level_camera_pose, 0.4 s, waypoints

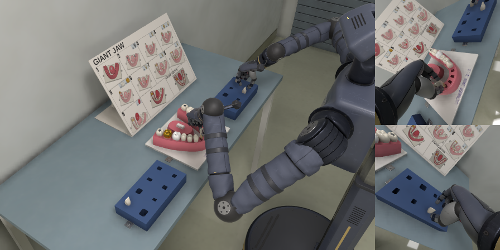R 266 932 1286, 0 100 0, -85 0 53, 15, tips 15 26 124, 15 68 125, 6 43 74, -10 40 66, -21 39 60. L 61 917 967, 0 100 0, 37 0 -93, 5, tips 15 -32 124, 16 -59 125, 7 -45 63, -10 -43 56, -22 -42 51. Base. Camera 1020, 0 68 74, 100 -1 0
R567733571500600500415500553015t500500500i500500500m500500500r500500500l500500500 L515729492500600500537500407005t500500500i500500500m500500500r500500500l500500500 B500500500

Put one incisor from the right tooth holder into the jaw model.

R567740571500600500415500553009t500504500i500496500m499500500 L515734492500600500536500407000t503485496i502512496m500500501r500501500
